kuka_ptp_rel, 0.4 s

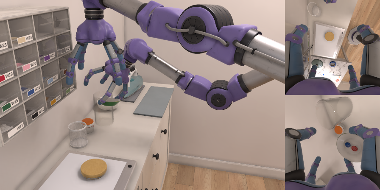R joints 45 6 72 39 -95 -90, 860 -298 226, 62 6 -78, -38 89 -23, 144, tips 0 -81 179, 83 -2 178, -2 82 179, -81 0 179. L joints 99 -23 8 134 134 -143, 735 -45 410, 0 -1 -100, -46 -89 0, 195, tips 0 110 179, 110 0 179, 0 -110 179, -110 0 179. Camera 319 719 693, 29 -87 -39, -95 -32 0

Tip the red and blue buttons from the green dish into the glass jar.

R: PTP_REL {A1 10.64, A2 2.09, A3 -16.01, A4 -1.84, A5 4.33, A6 6.15}
R: GRIP(129.2)
R: SET_index({index_x -1.5, index_y 1.6, index_z 0.9})
R: SET_middle({middle_x 1.8, middle_y -1.5, middle_z -0.1})
L: PTP_REL {A1 -0.03, A2 -0.01, A3 0.06, A4 -0.05, A5 0.05, A6 -0.02}
